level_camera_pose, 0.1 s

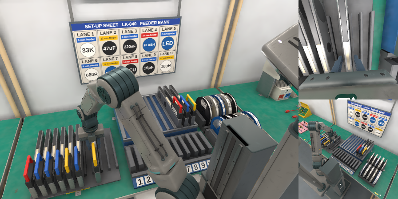R -249 773 681, 0 100 0, 96 0 28, 36. Base. Camera 827, 2 58 81, 100 -3 0
R438693420500600500596500528036 B500500500

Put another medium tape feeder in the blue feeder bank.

R438697420500600500596500528036
